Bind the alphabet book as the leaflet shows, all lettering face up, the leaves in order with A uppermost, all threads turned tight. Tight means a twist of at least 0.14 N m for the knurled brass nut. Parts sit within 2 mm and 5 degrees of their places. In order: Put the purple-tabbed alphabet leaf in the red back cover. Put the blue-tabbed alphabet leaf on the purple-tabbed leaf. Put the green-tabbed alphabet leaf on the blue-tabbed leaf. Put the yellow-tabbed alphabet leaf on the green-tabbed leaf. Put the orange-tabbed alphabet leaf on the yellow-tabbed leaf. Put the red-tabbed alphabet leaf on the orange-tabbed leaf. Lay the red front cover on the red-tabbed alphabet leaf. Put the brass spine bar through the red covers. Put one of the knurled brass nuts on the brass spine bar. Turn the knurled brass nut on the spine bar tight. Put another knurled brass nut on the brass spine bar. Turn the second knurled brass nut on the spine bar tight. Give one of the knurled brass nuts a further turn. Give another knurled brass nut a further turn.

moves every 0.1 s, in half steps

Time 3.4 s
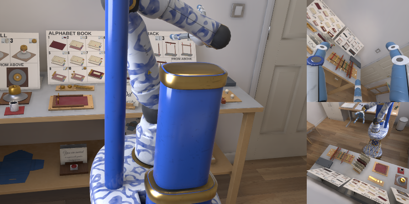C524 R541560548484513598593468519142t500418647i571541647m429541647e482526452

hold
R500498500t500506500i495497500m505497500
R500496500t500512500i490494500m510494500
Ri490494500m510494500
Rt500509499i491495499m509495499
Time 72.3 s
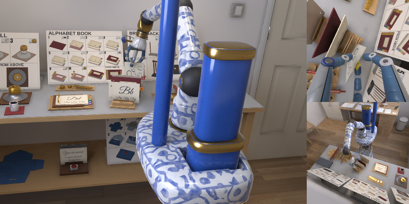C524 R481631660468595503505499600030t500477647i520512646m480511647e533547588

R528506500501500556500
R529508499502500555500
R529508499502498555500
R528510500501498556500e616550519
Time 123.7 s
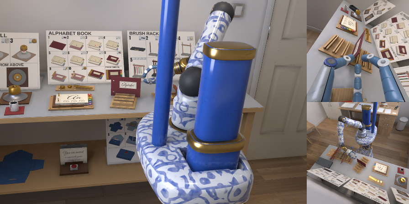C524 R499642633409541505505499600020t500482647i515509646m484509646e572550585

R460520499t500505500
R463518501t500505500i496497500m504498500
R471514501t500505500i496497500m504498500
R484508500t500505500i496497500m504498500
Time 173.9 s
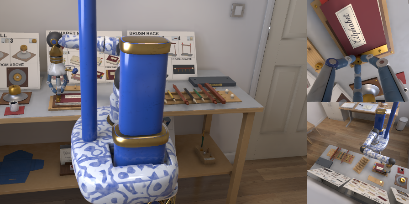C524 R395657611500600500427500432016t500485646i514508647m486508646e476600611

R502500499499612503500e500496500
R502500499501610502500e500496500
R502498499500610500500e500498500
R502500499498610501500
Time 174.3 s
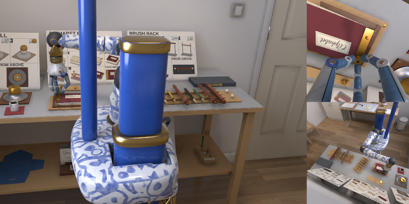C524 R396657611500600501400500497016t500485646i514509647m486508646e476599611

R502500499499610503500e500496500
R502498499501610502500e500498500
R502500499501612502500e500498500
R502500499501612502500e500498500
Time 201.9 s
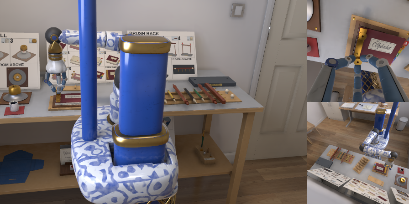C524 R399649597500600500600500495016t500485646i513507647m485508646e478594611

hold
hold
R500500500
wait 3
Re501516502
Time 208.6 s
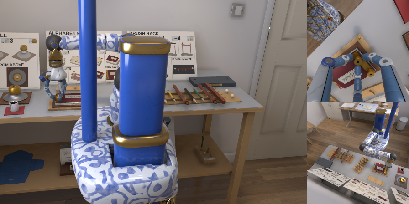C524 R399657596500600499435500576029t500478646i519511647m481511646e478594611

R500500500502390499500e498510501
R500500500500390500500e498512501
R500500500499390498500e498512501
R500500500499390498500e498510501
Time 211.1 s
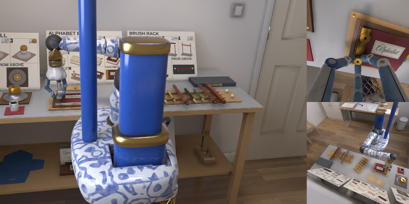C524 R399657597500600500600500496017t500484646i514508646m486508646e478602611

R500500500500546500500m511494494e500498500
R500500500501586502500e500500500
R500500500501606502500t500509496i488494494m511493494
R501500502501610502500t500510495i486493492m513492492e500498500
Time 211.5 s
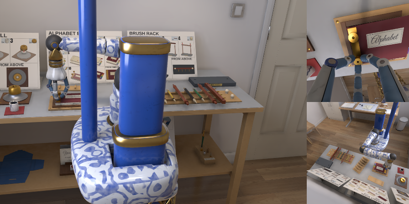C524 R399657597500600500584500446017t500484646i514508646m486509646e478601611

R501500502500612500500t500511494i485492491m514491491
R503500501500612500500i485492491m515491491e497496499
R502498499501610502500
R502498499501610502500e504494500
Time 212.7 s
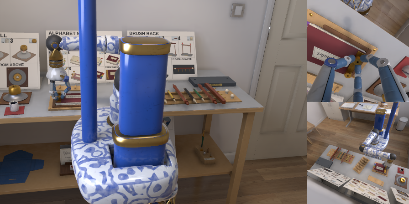C524 R399657597500600500401500489016t500484645i514507645m486508646e478597611

R499500498501610502500
R499498498501612502500e502490499
R499498498499612503500
R500500500499610503500e502492499
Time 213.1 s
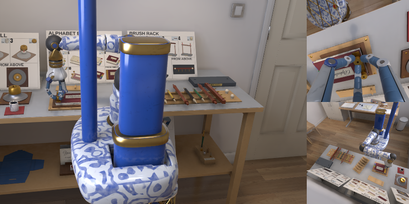C524 R399657596500600500424500565016t500484645i513507645m486508646e478594611

R500500500500610500500e500494500
R500500500500610500500
R500500500501612502500t500511495i486493492m515490491e499488498
R499498498501612502500
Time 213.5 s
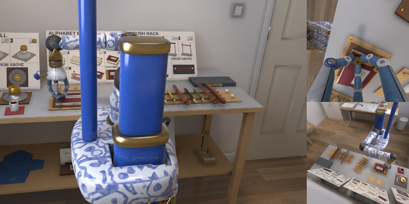C524 R399657596500600500496500600016t500484645i513508645m486508646e478592610

R499500498501610502500e499490498
R500500500501610502500
R500500500501610502500e499492498
R500500500501604502500t500508497i489494495m511492494
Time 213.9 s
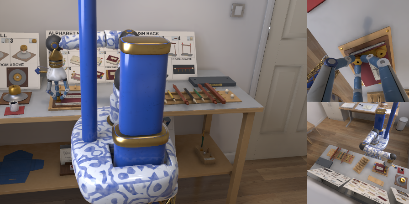C524 R399657596500600500570500571016t500484645i514508645m486508646e478589610

R500500500500566500500t500503499i496498498m504497498
R500498500500524500500t500499500i501500500m499500500
Ri501501500m499501500
R500498500500492500500t500498500i501501500m499501500
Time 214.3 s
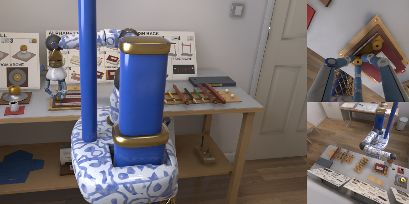C524 R399657597500600500588500548019t500483646i515509646m484509646e478588610

R499498498500454500500t500498500i502501500m498501500e501510502
R499498498500412500500t500498499e502518503
R500498500499392498500
R500498500499390498500e499514503
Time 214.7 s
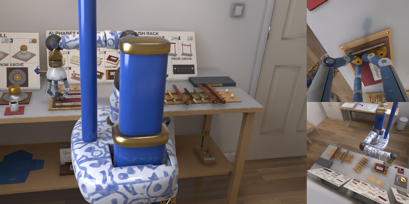C524 R399657596500600500551500586023t500481645i517510646m483510646e478590610

R500500500499390498500t500499501i501501500m499501500e502518503
R502500499499390498500t500498501i502501500e502520503
R502500499499390498500m499501500
R500500500500390500500e501512502
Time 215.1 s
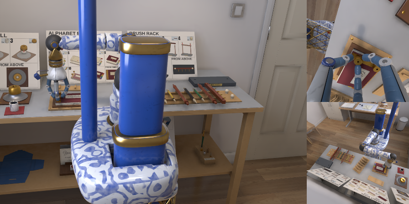C524 R399657596500600500473500596026t500479646i518511646m482511646e478593611

R501500502500390500500m499500500
R501500502499390498500t500499500m499500500e498512501
R500500500499388498500e498514501
R500500500499390498500e498512501
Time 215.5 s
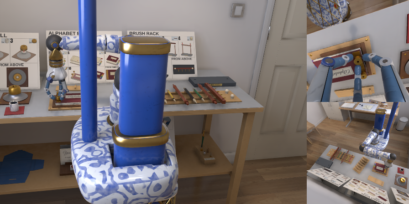C524 R399657596500600499411500545028t500478646i519511646m481511646e478596611

R500498500500390500500e496510500
R500500500502390499500
R502500499501390497500e496508500
R500500500499390498500
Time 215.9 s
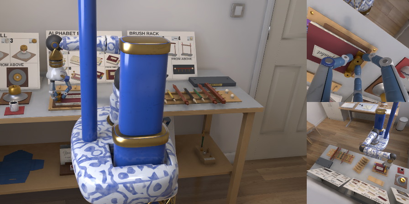C524 R399657596500600500406500466028t500478646i519511646m481511646e478597611

R498500501499390498500e498514501
R501500502500388500500
R500500500500388500500e500508500
R500498500499390498500e497506499
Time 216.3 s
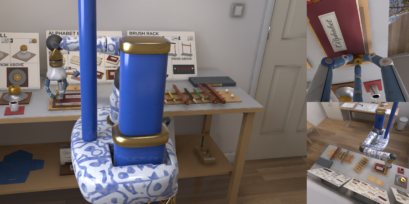C524 R399657597500600500452499413028t500478646i519511646m481511646e478599611

R500498500501390497500e496510500
R500498500502390499500
R500500500500390500500e503504501
R500502500499390498500e503508501
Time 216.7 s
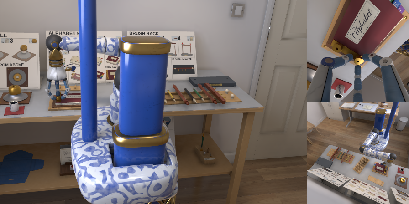C524 R399657597500600500540500408028t500478646i519511646m481511646e478601611

R500500500499390498500e500506500
R499498498500390500500t500501500i498499500m502499500e500502500
R499498498500390500500t500504500i497498500m504498500e500504500
R500500500500396500500e500504500
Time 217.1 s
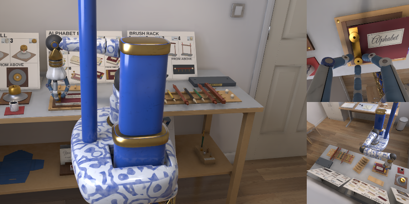C524 R399657597500600500594500466026t500479646i518510646m482510647e478602611

R500500500500434500500t500504500i496498500m504498500
Rt500504500i496498500m504498500
Rt500504501i499499501m501500500
Rt500504501i501501500
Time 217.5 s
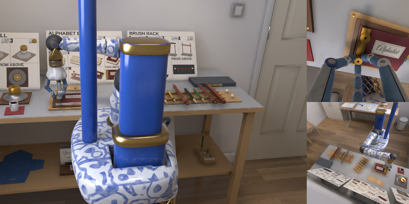C524 R399657596500600500600500495019t500483646i516509647m484509647e478602611

Rt500501499i496498498m505497498
Rt500506496i489494494m512493494
R500500500500508500500t500510494i483490491m517490491
R500500500500544500500t500511494i483490490m517490490e496502500
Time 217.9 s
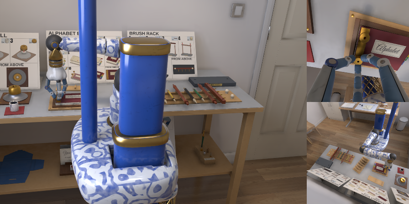C524 R399657597500600500599500489016t500485646i515508646m486508646e478602611

R499500503500586500500i483491491
R499500503501606502500i483492491e497498499
R500498500501610502500
R502498499500610500500e497498499
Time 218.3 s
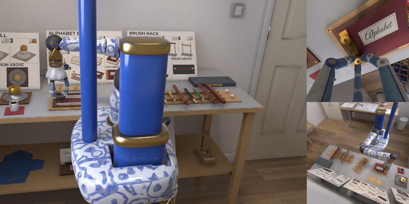C524 R399657597500600500571500430016t500484646i515508646m486508646e478601611

R503500501500610500500
R501500502501612502500e500498500
R501498502501612502500
R500500500501610502500e500496500
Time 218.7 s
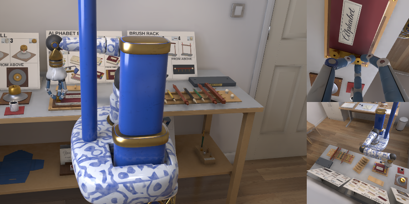C524 R399657597500600500487500401016t500484646i514508646m486508646e478600611

R502500499500610500500
R502498499498610501500e504494500
R502500499501610502500e504494500
R502500499501610502500e500498500
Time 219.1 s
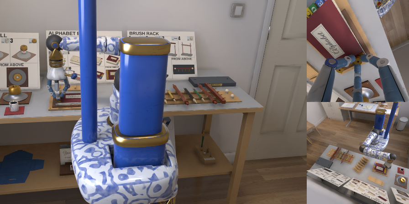C524 R399657597500600500419500442016t500484646i514508646m486507646e478599611

R502500499500610500500
R502500499498612501500e504492500
R502500499501612502500e502492499
R502498499501610502500e502492499
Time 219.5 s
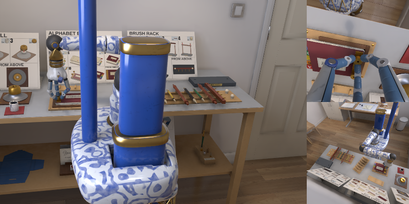C524 R399657597500600500402500520016t500484646i514508646m486508646e479597611

R502500499500610500500e500494500
R500500500500610500500
R499500498501610502500e502486499
R499500498501610502500e502492499
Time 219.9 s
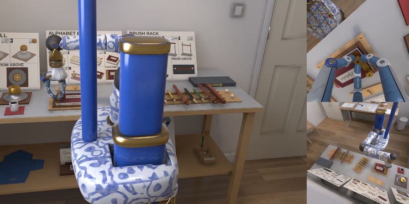C524 R399657597500600500447500585016t500484646i514508646m486508646e478594611

R499500498501610502500e502492499
R499500498501610502500e502490499
R499500498501610502500
R499500498501610502500e499488498
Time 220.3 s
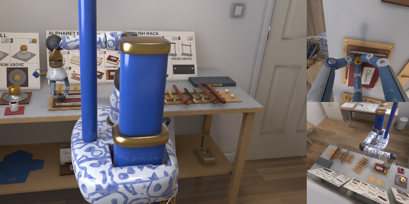C524 R399657597500600500516500599016t500485645i514508646m486508646e478592610

R500500500501612502500
R500500500499612503500e502492499
R498500501501604502500t500509496i488494494m512494494
R498500501500564500500t500503499i496498498m504498498
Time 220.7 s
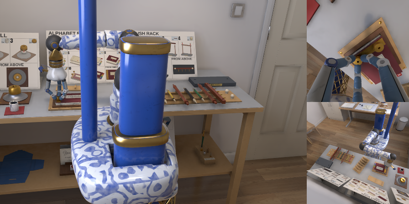C524 R399657597500600500585500552016t500485645i514508646m486508646e478589610

R500500500500524500500t500499500i501500500m500501500
R500498500i501501500m499500500
R500498500500492500500t500498500i501501500m499500500e501508502
R500498500500452500500t500498500i501501500m498501500e501510502
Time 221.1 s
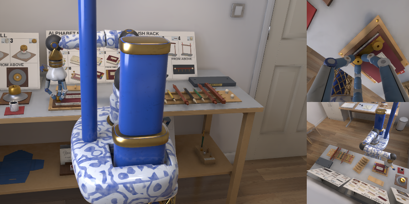C524 R399657596500600500584500554021t500483646i516509647m484509647e478589610

R500498500500412500500t500497500i502501500m497501500e501512502
R502498499499394498500t500498500e499518503
R502500499499390498500i502501500m498501500
R500500500500390500500t500498500m499501500e501512502
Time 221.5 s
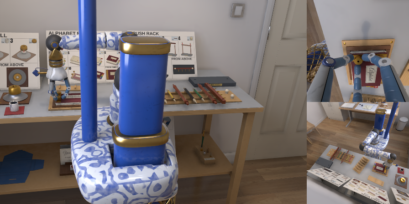C524 R399657596500600500532500595025t500480646i518510647m481510647e478592610

R501500502500390500500i501501500e501514502
R501500502499390498500t500498501i501501500e501512502
R500500500499388498500e498510501
R500500500499388498500e498512501
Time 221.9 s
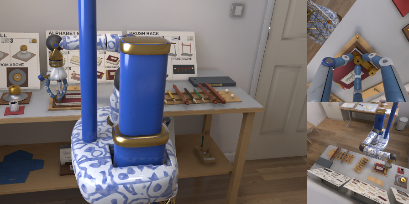C524 R399657597500600500453500588028t500478647i519511647m481511647e479594611

R501500502499390498500e501512502
R501500502500390500500e501514502
R500500500500390500500
R500500500501390497500e498508501
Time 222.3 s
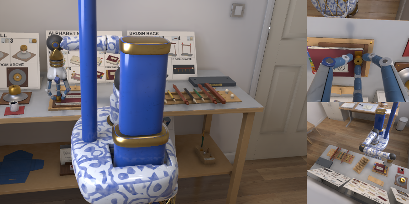C524 R399657597500600500401500516028t500478647i519511647m481511647e479597611

R500498500501390497500e496510500
R500500500499390498500
R498500501500390500500e500506500
R498500501500390500500e496512500
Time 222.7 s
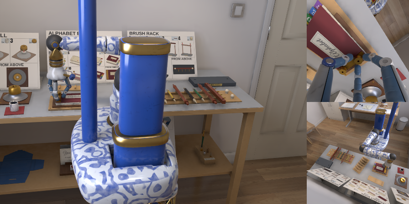C524 R399657597500600500421500439028t500478647i519511647m481511647e478598611

R500500500499390498500e498512501
R500498500501390497500e496508500
R499500498500388500500
R499500498500388500500e500502500
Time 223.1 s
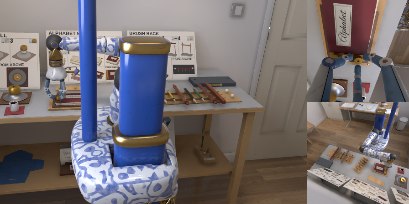C524 R399657597500600500491500400028t500478647i519511647m481511647e478600611

R500500500500390500500e500504500
R499500498499390498500e496510500
R499498498499390498500
R500500500502390499500e500502500
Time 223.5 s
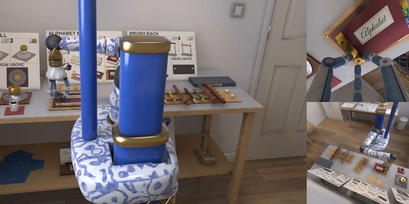C524 R399657597500600499566499425028t500478647i519511647m481511647e478601611

R500500500500390500500t500503500i498499500m503499500e500510500
R500498500500390500500t500505500i496498500m505497500e500510500
R499498498500396500500t500505500
R501500497500434500500t500505500i496497500m505497500e500502500
